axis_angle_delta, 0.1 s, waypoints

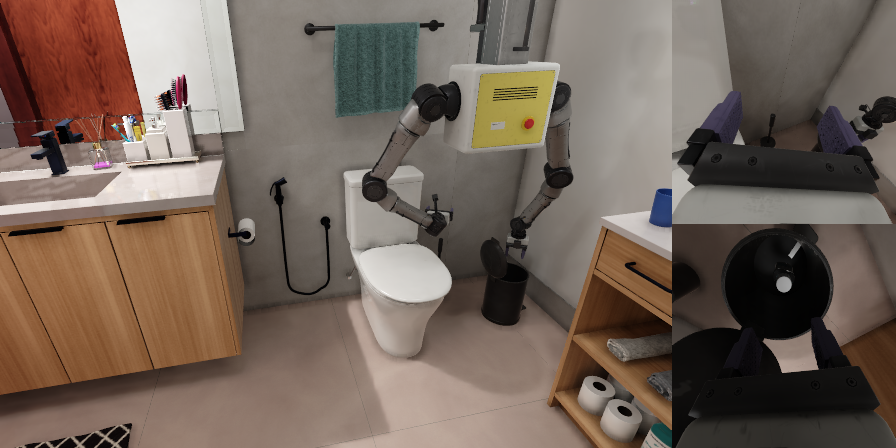R 233 -379 387, 0 0 -100, -58 -82 0, 62. L 256 45 665, 85 -52 -5, -52 -86 1, 94. Base. Camera -1213 801 1385, 89 -16 -44, -19 -98 -3

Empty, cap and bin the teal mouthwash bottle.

right position: 0.0 0.0 3.7; rotation: 0.28 0.12 0.95 0.5
left position: 0.0 -0.2 0.0
base: 0.0 0.0 0.0
